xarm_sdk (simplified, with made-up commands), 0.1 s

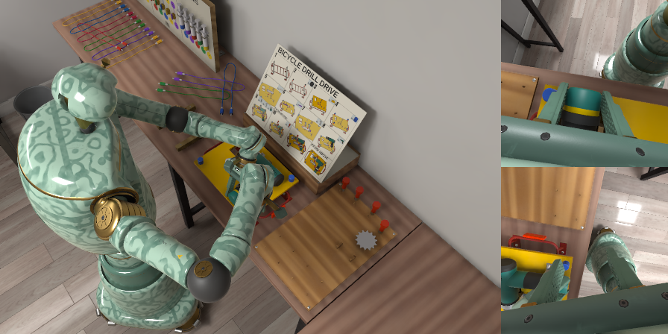R 407 -299 226, 0 0 -100, -78 -62 0, 61. L 397 -143 107, -47 -36 -80, -26 93 -26, 46. Base. Camera 160 -829 1349, 22 52 -83, 92 -40 0
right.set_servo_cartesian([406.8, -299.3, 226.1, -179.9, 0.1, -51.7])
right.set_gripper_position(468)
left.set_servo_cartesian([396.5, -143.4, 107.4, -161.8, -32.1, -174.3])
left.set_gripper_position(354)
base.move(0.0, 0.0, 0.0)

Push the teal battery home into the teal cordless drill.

right.set_servo_cartesian([406.3, -299.2, 226.4, -179.9, 0.0, -51.7])
left.set_servo_cartesian([392.3, -143.3, 105.1, -162.5, -31.5, -174.0])
left.set_gripper_position(276)
base.move(0.4, 0.0, 0.0)
